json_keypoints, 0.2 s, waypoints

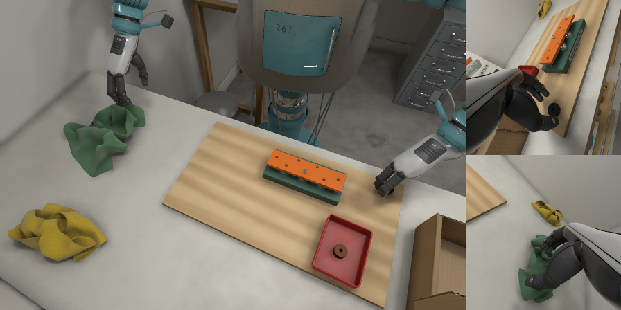R 420 -373 129, -1 -2 -100, 98 -20 -1, 60, tips 15 9 125, 21 84 125, 4 84 126. L 489 268 52, 0 0 -100, -71 71 0, 42, tips 15 -18 124, 24 -75 125, 6 -75 125. Base. Camera 852 29 592, -53 -19 -83, -27 96 -5
{"right": {"points": [421.0, -371.0, 249.2, 380.5, -365.0, 129.5, 459.0, -381.1, 129.0], "thumb": [15.2, 9.0, 124.6], "index": [21.2, 84.0, 125.2], "middle": [3.9, 84.4, 125.6]}, "left": {"points": [488.8, 267.3, 171.7, 467.3, 289.3, 51.6, 511.0, 245.7, 51.7], "thumb": [15.0, -18.2, 124.2], "index": [23.9, -74.8, 125.3], "middle": [5.9, -74.9, 125.2]}, "base": [0.0, 0.0, 0.000]}

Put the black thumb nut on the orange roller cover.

{"right": {"points": [420.6, -370.9, 248.9, 379.8, -364.7, 129.2, 458.9, -381.1, 128.7], "thumb": [15.3, 8.1, 124.6], "index": [21.1, 84.7, 125.2], "middle": [3.9, 84.6, 125.6]}, "left": {"points": [489.1, 268.0, 155.8, 467.7, 290.1, 35.8, 511.6, 246.3, 35.9], "thumb": [15.1, -17.8, 124.3], "index": [23.9, -75.0, 125.3], "middle": [5.9, -75.1, 125.2]}, "base": [-0.1, 0.0, 0.000]}
